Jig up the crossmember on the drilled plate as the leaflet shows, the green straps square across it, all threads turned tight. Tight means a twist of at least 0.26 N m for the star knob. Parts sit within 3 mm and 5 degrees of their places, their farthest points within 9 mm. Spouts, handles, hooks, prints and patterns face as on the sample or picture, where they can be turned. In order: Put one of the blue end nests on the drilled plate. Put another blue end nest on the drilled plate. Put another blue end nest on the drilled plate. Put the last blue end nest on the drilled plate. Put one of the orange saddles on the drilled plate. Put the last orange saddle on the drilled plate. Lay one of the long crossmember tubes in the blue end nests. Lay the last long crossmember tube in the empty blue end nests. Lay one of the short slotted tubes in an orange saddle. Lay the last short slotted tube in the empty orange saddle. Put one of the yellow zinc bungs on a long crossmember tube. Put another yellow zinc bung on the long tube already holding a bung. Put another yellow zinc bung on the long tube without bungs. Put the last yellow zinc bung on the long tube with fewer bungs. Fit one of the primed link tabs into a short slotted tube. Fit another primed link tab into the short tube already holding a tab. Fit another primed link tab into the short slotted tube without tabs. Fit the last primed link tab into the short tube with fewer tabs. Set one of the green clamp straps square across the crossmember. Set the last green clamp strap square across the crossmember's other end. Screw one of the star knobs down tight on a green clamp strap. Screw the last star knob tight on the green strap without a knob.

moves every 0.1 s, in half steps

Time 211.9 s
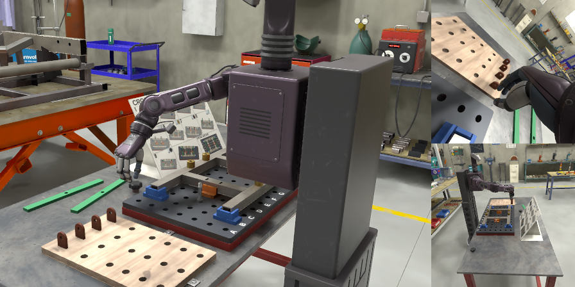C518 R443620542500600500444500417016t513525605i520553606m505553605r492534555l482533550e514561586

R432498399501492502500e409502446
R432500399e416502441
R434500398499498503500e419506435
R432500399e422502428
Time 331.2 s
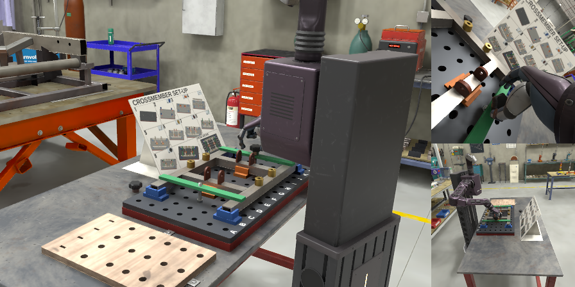C518 R532623625500600501409500542053t510504604i520569606m506570605r492534556l482532550e618562609

R452500502t505503501
R459500525t503505501
R476500541t501507500
R501500547t498508500
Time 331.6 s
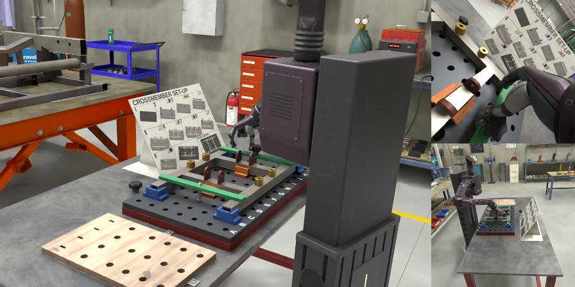C518 R525622629500600500409500542050t520506605i520569606m506570605r492534556l482532550e611564613

R523500545t493506500
R541502528t491501500
R549504510t490495500
R543504490t493490500
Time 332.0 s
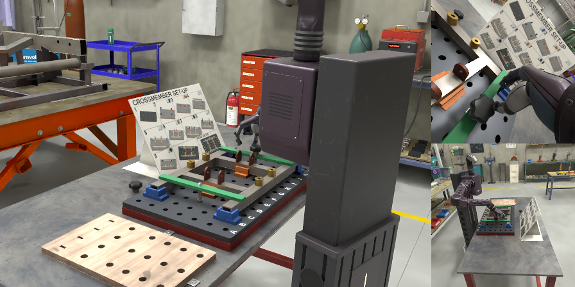C518 R530622635500600501409500542038t511519604i520569606m506570605r492534556l482532550e615562611

R531502481t498488500
R517500482t501490500
R507500489t503493500
R509500506t504495500
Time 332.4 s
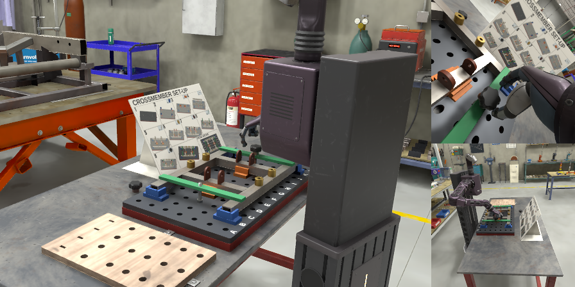C518 R535623633500600501409499542050t509507604i520569606m506570605r492534556l482532550e619561609

R513498520t504497500
R512498516t503500500
R510498496t502503501
R509500473t501504501
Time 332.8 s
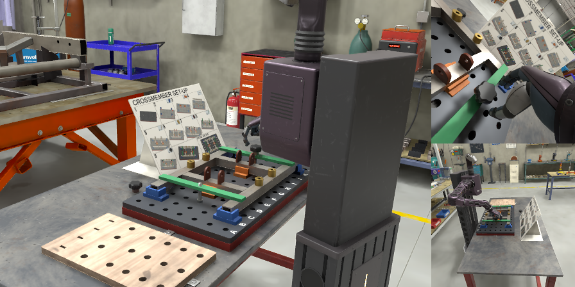C518 R537623635500600501409500542050t513507604i520569606m506570605r492534556l482532550e620560608

R510500459
R502500458t500502500
R492500468
R489500483
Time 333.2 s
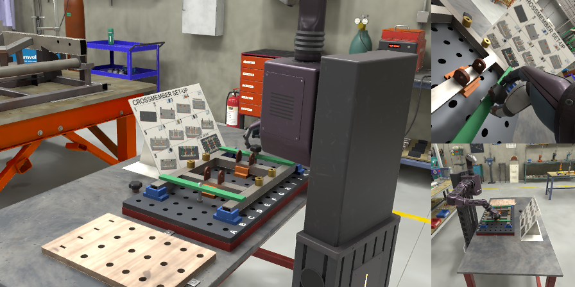C518 R537623628500600501409499542047t513509605i520569606m506570605r492534556l482532550e622560607

R493500493
hold
hold
R499500498500484500500
R499500498500470500500
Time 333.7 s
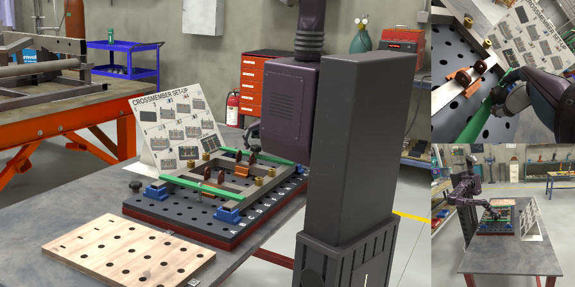C518 R537623627500600501408500539047t513509605i520569606m506570605r492534556l482532550e621560607

R498498501500466500500
R497498499500470500500t500505500i500495500m500495500
R497498499500478500500
R499500498500486500500i500495500m500495500
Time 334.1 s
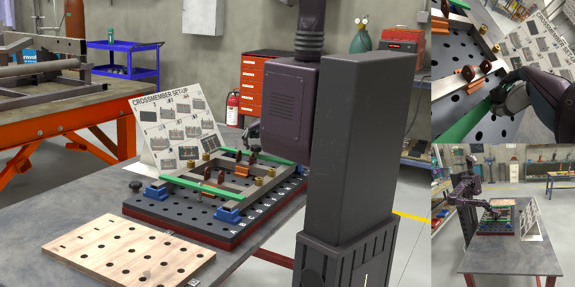C518 R537623627500600500402500519041t513513605i520565606m506566606r492534556l482532550e621560608

Rt500504500i500494500m500494500
R499500498502500499500t500504500i500494500m500494500
Rt500504500i500494500m500494500
R501500497500506500500t500505499i500496499m500497499
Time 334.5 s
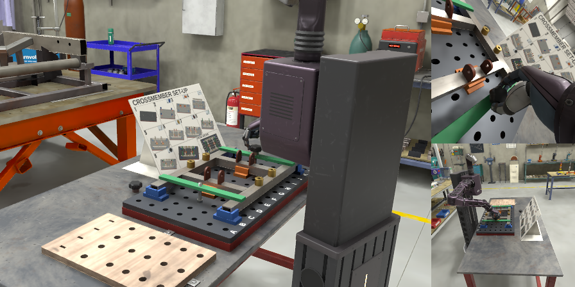C518 R536623628500600501401500517034t513515605i520561606m506562606r492534556l482532550e621560608

R501500497500522500500t501518496i499490498m499491497r500500498l500500498
R501500497499538498500t503530490i498485495m499486494
R501500497500546500500t504533487i498482494m499483493r500500497l501500498
R501500497500546500500t504533487i498480494m499481493l501500498
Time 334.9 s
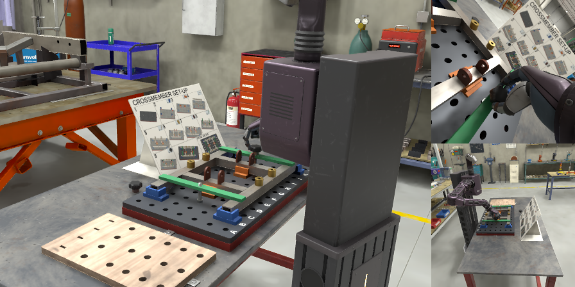C518 R537623627500600501407500537031t512518604i520560605m505561605r492533554l482533548e621560607

R499498498500552500500i498481494m499482493r500500498
R498498497500558500500r500500498l500500498
R498498497501556502500r500500498l500500498e485506510
R499498498501546502500
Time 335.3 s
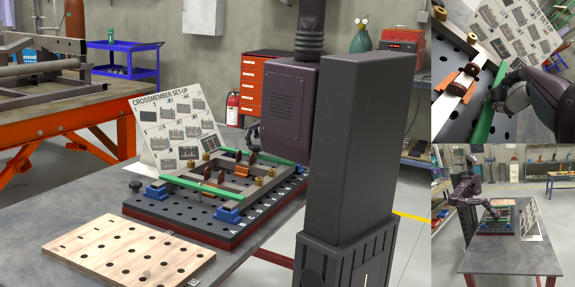C518 R537623627500600501427500568030t512518604i520560605m505561605r492533551l483533546e619562608

R499498498500536500500r500500498l500500498
R499498498500528500500
R499498498500516500500
R498498497500506500500r500501498l500501499
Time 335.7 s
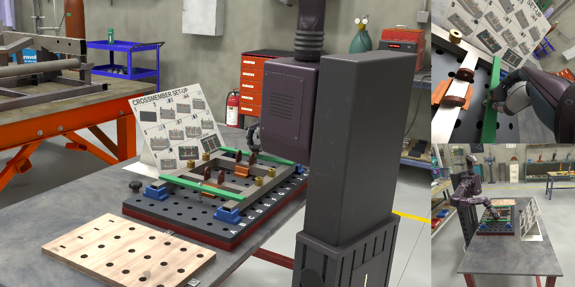C518 R537623627500600501442499581030t512518604i520560605m505561605r492533550l482533544e617563610

hold
hold
R499498498500526500500
R499498498500552500500
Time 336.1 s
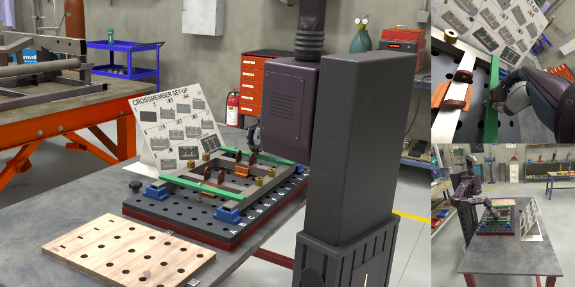C518 R537623627500600500451500587030t512518604i520560605m505561605r492534548l482534544e616564610

R498498497500554500500r499501499l500501499
R498498497500540500500e467494518
R497500495500530500500e459460525
R497500495500528500500e451430531
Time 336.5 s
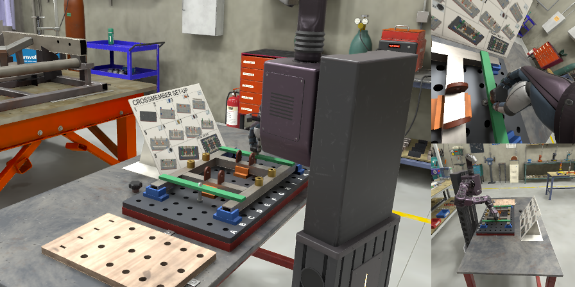C518 R537623627499600501476499597030t511518604i520560605m505562605r491535547l482535543e608563614

R499498498499526498500e449424527
R502498499501518497500t508533488r500501500
hold
hold
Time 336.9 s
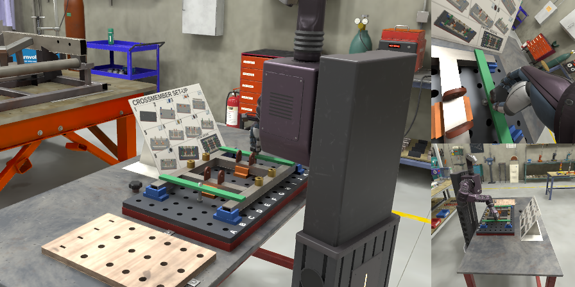C518 R537623627500600501486499599030t511518604i520560605m505561605r491535547l482535543e601554618

hold
R499498498t503518496i499490498m500490497
R499498498500500500500t499500500i499500500m500500501
R499498498500496500500t499498500i500502500m500502500
R498498497500490500500t500497500i500504500m500504500
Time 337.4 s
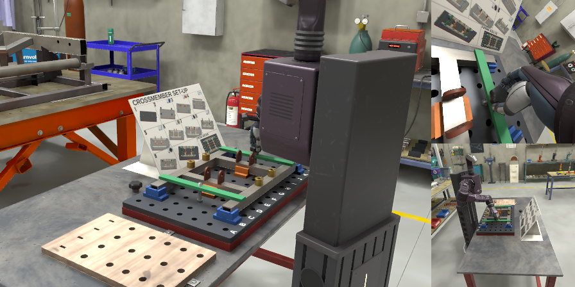C518 R537623628500600501486499599033t511516605i520561606m505562606r491536547l482535543e602554618

R501500497500476500500t500490499i500510500m500510499r500500501l500500501e524494492
R501500497500456500500t501492500r500499504l500499504
R501500497500426500500t501496500i500505500m500503500r500499503
R501500497500400500500m500499500r500499505l500499502
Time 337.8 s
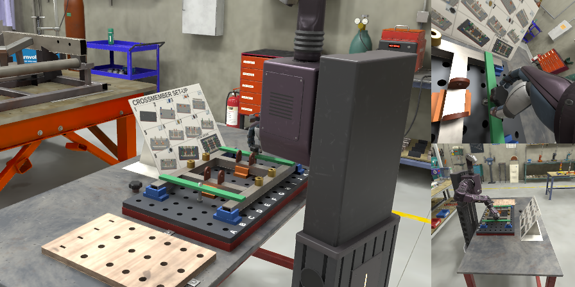C518 R537623627501600500457500590051t512507604i520570606m505571605r491535550l482534546e609553615

R501498497500396500500t501502500i500499500r500499504l501499503
R499498498500402500500r500499504
R497498499500414500500r500500502
R498498501501434502500r500500501l500500502
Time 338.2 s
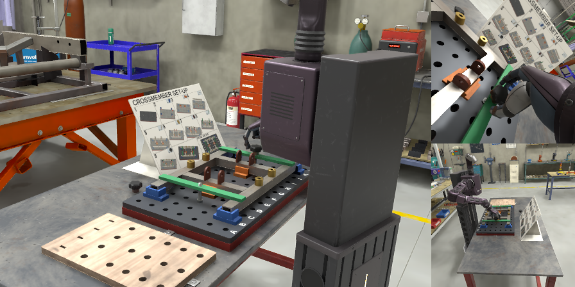C518 R537623627501600500410501545048t513509604i520569606m505570605r492534555l482533549e618552610

R498498501501454502500t500505500i500496500m500495500r500500501e506500494
R499498498500472500500
R499498498500484500500t500505500i500495500m500495500
Rt500504500i500495500m500495500
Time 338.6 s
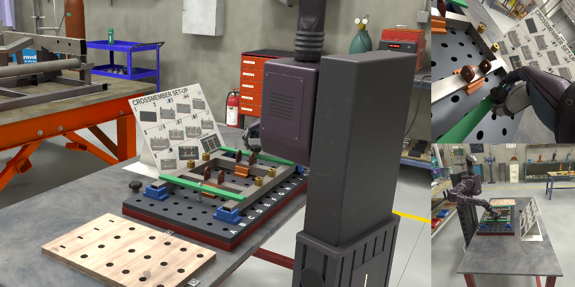C518 R537623627500600501403500523039t513513604i520566606m505565605r492534556l482533550e619552610

R499500498500500500500t500504500i500494500m500495500
Rt500504500i500494500m500495500
R499500498500510500500t500499500i500498500m500499500
R501502497499528498500t501510498i499494498m500495498r500500499l500500499
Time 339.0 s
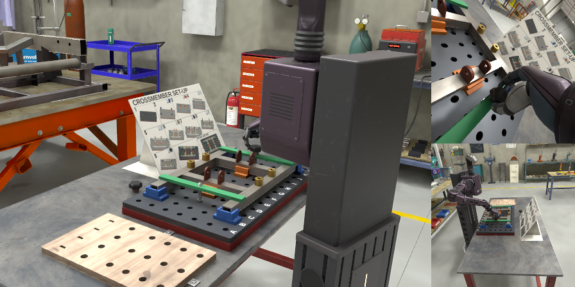C518 R536623627500600501403500524034t513515605i520562606m505561606r492534556l482533550e619552610

R501502497500540500500t502524494i499488497m500489496r500500497l501500498
R499500498500536500500t504534488i498483495m499483493
R501498497500534500500l501500498
R499500498502546499500t506533488i498483495m499481493r500500498l501500498
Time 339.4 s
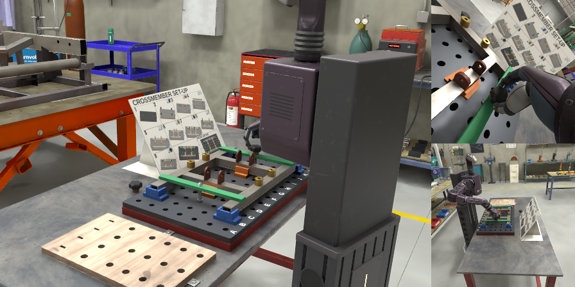C518 R537623627500600500412500547031t511518604i520560605m506562605r492534553l483533548e619553610

R500500500502556499500r500500498
R500498500501552502500r500500498l500500498
R500498500501544502500
R500498500500536500500t510533487r500500498l500500498
